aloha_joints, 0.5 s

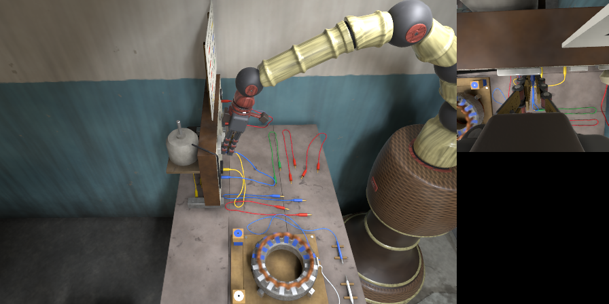R joints -4 30 17 68 -1 48 4, 802 47 222, 27 0 -96, 1 -100 0, 9. Torso joints 231. Base. Camera 764 782 984, 3 -68 -73, -100 -1 -3
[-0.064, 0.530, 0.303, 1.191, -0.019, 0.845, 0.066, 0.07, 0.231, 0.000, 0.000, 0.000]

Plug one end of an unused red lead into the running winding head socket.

[-0.067, 0.508, 0.312, 1.213, -0.028, 0.825, 0.073, 0.18, 0.231, 0.000, 0.000, 0.000]
